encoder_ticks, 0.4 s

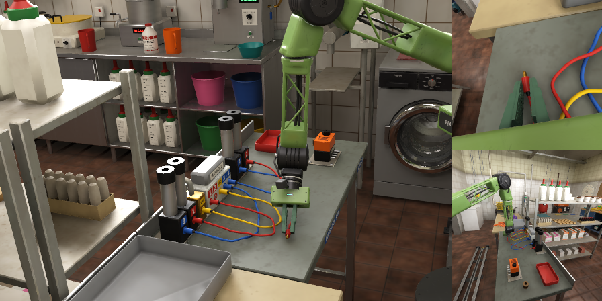R joints -1 59 117 -68 -44 4, 824 170 12, 29 65 -70, 91 -41 0, 13. Torso joints 768. Base. Camera 1205 1421 845, -16 -91 -39, -98 20 -7
2036,2725,3380,1277,1544,2099,13,768,0,0,2048

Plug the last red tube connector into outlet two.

2040,2665,3428,1467,1562,2105,0,768,0,0,2048
